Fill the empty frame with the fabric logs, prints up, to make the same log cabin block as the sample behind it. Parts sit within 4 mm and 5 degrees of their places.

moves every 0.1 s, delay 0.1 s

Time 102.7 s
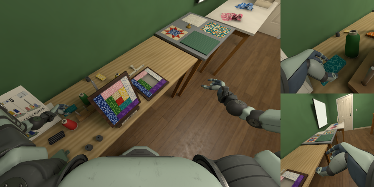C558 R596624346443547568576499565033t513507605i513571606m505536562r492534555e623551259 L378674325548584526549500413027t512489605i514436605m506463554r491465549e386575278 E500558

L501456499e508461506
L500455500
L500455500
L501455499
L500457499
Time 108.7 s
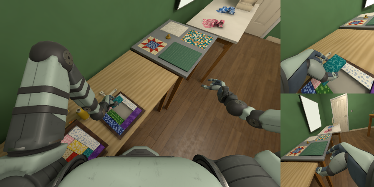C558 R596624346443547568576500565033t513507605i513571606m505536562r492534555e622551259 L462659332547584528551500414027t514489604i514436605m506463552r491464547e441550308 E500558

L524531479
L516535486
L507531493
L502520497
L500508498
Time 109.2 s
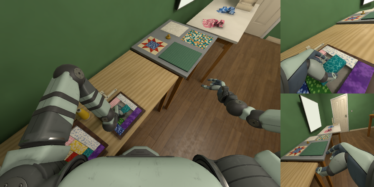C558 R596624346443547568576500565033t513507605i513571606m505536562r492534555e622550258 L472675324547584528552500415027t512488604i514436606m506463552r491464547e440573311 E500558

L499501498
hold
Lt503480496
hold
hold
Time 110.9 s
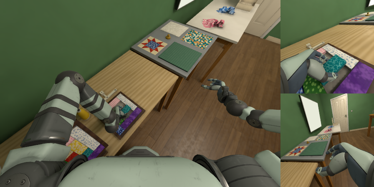C558 R596624346443547568576500565033t513507605i513571606m505536562r492534555e622550259 L473677325548581534558500419027t513489604i514436605m506463552r491464547e437580310 E500558

L497502494t502484498i501517497
L497503495498500501500t501494499i500506499
L498506498497500503500t500501500i500499500
L499507500497500503500
L499506500498500502500t499501500
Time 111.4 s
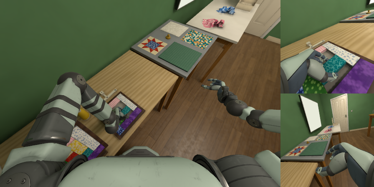C558 R596624346443547568576500565033t513507605i513571606m505536562r492534555e622550259 L472680324546582533558500419028t514489604i513434606m506463552r491464547e437582310 E500558

Lt499501500i501500500
L500501499t499503500i500498500
Lt499505500i500496500
L499499500500500500500t500503500
L499499500t500501500m500501504r500501503
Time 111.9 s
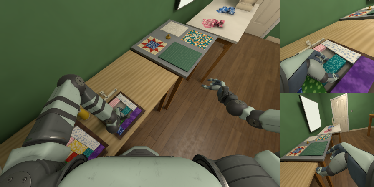C558 R596624346443547568576500565033t513507605i513571606m505536562r492534555e622550259 L472682325545584531558499419033t513493604i514432606m506463552r491464547e436584310 E500558

Lt500498500i499499500m500502506r500501504
Lm500501507r500501504
Lm500500505r500501504
L499499499499500499500m500499504r500501504
L497498498494500496500t500499500
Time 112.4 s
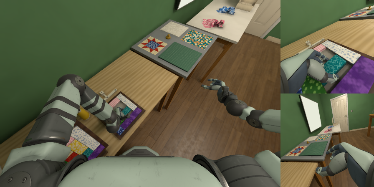C558 R596624346443547568576500565033t513507605i513571606m505536562r492534555e622550259 L472682325544584531558499419034t513493604i513429606m506464559r491465551e436583310 E500558

L495496497489500493500r500501502
L494495496488500492500e514469504
L495496496490500492500e511478502
L501497494494500495500
L506499492
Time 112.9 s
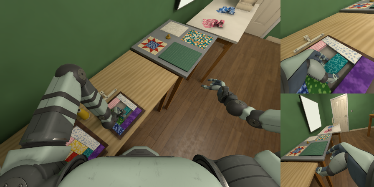C558 R596624346443547568576500565033t513507605i513571606m505536562r492534555e622551259 L470681323554582517557479421033t513492604i513429606m506463562r491466555e441571311 E500558

L508500491
L509500492
L506499494
L503499495
L501500497
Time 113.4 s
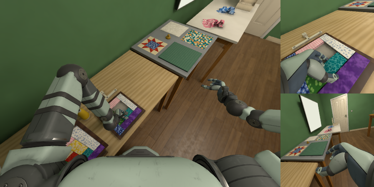C558 R596624346443547568576500565033t513507605i513571606m505536562r492534555e622551259 L475680319555582516557477421033t513492604i513429606m506463562r491466555e442573311 E500558

L500500499
hold
hold
L498499501
L496497502i500502499
L496486501
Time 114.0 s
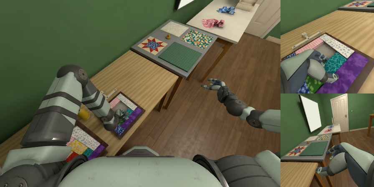C558 R596624346443547568576500565033t513507605i513571606m505536562r492534555e622551259 L475680319555582516557477421034t513492604i513429606m506463562r491466555e442573311 E500558

L498473500t500502500i500497500
L499463499t500505500i500494500
L499457499500499500500e495460494
L495454500500494500500t500503500e505458492
L490454502501488501500e515460491
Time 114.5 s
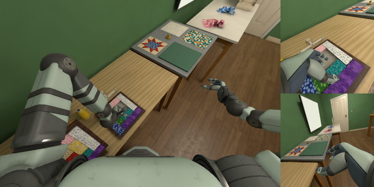C558 R596624346443547568576500565033t513507605i513571606m505536562r492534555e622550258 L474665320555582516557477421039t513496604i513425605m506463562r491466555e439558310 E500558

L481464506502484501500
L471478509502482501500
L463489512502481502500
L460495513502481502500
L461499513501482502500
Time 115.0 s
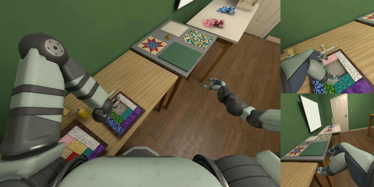C558 R596624346443547568576500565033t513507605i513571606m505536562r492534555e622550259 L461649324546582533578480440040t513497604i513425605m506463562r491466555e442543306 E500558

L462500513501482502500
L463499512501481502500
L464499511501481502500
L465499511501482502500
L465500511501482502500
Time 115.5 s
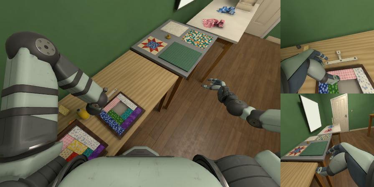C558 R596624346443547568576500565033t513507605i513571606m505536562r492534555e622550259 L441648332529583548594483471040t513497604i513425605m506463562r491466555e437543305 E500558

L465500510501482503500
L466500508500482503500
L467499505500482502500
L466499501500482502500
L466499496500481502500e488506500
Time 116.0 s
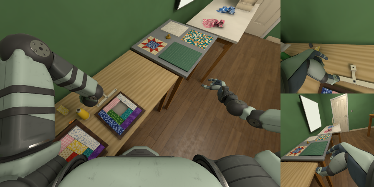C558 R596624346443547568576500565033t513507605i513571606m505536562r492534555e622550258 L422648337508583555599488504040t513497604i513425605m506463562r491466555e432544304 E500558

L465500494500481502500
L465500492500482502500
L465500491499482503500
L465499490499482502500
L463499490499482502500
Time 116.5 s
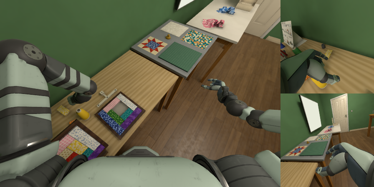C558 R596624346443547568576500565033t513507605i513571606m505536562r492534555e622551258 L402649334485584553592492539040t513497604i513425605m506463562r491466555e426547304 E500558

L462499490499482502500
L461500489499482502500
L460501489499482502500
L460503490499482502500
L463510491499482502500
